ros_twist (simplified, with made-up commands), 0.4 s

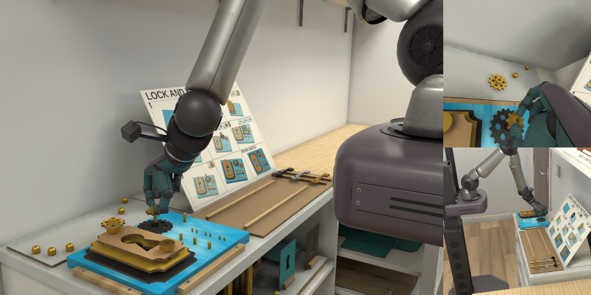R 530 11 49, 6 10 -99, 88 -48 0, 4, tips 18 33 106, 18 59 107, 6 45 63, -10 43 56, -22 42 51. Base. Camera 7 582 346, 53 -82 -22, -84 -55 0

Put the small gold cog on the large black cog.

twist: {linear: {x: 0.000, y: 0.000, z: -0.035}, angular: {x: 0.00, y: 0.00, z: 0.00}}
gripper: {position: 0.000}
thumb: {thumb_x: -0.001, thumb_y: -0.004, thumb_z: 0.002}
index: {index_x: -0.002, index_y: 0.005, index_z: 0.004}
middle: {middle_x: 0.000, middle_y: 0.000, middle_z: 0.000}
ring: {ring_x: 0.000, ring_y: 0.000, ring_z: 0.000}
little: {little_x: 0.000, little_y: 0.000, little_z: 0.000}
cmd_vel: {linear: {x: 0.000, y: 0.000}, angular: {z: 0.000}}
